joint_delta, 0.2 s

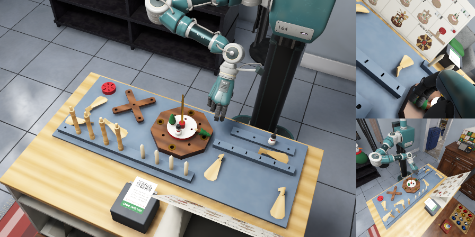R joints 77 60 -102 140 28 -77 86, 417 -130 910, 5 -4 -100, 100 7 4, 32, tips 15 23 124, 23 70 125, 6 70 126, -10 40 66, -21 39 59. Torso joints 707. Base. Camera 1282 65 1948, -58 -25 -78, -40 92 1

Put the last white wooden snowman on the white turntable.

R489369511482507403574499t500500500i500500500r500500500l500500500 T499 B500500500
